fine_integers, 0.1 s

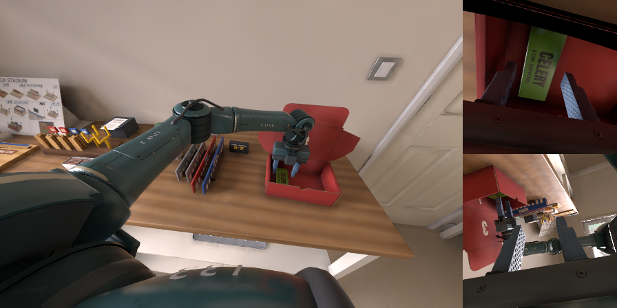R 428 -321 204, -10 86 -51, -99 -11 0, 40. L 554 43 52, 0 0 -100, 25 -97 0, 58. Base. Head 27 40. Camera 106 38 478, 68 35 -64, 45 -89 0
42831,-32070,20385,-16929,15123,9716,4046,55375,4340,5167,-31151,-3983,2,5796,0,0,0,4683,6989

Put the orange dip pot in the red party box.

42761,-32053,20379,-16929,15121,9709,4046,54736,5239,9932,-31124,-4179,25,9548,-3,1,0,4677,6989
